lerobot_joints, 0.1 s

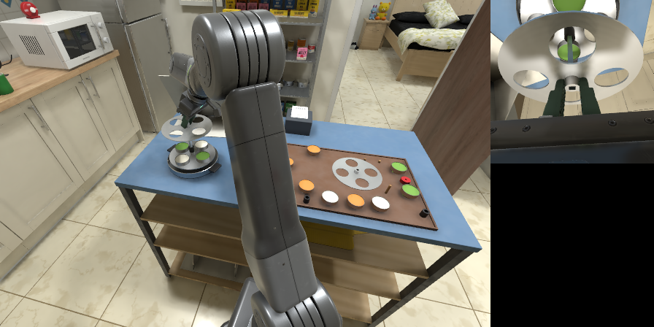R joints -48 37 64 21 56 136, 490 485 188, 5 50 -87, -99 10 0, 19. Torso joints 406. Base. Camera -90 33 616, 70 28 -66, 37 -93 0
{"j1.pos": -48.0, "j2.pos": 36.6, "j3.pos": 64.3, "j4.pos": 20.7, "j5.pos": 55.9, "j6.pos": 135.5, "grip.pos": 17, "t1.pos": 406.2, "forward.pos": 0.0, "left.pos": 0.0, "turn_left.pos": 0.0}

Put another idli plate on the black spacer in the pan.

{"j1.pos": -47.9, "j2.pos": 37.2, "j3.pos": 65.3, "j4.pos": 21.1, "j5.pos": 54.3, "j6.pos": 134.7, "grip.pos": 0, "t1.pos": 406.2, "forward.pos": 0.0, "left.pos": -0.1, "turn_left.pos": 0.0}
